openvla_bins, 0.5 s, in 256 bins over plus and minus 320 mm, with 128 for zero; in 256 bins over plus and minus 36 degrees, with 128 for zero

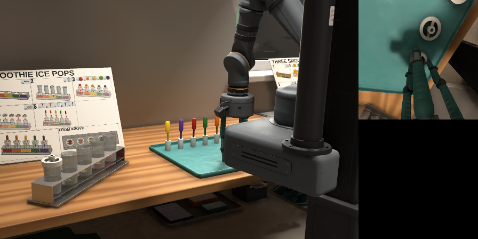R 174 119 1372, -1 97 23, 100 1 1, 48. Base. Camera 445, 2 -97 -23

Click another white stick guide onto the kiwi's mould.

127 116 125 128 128 128 71 128 128 128
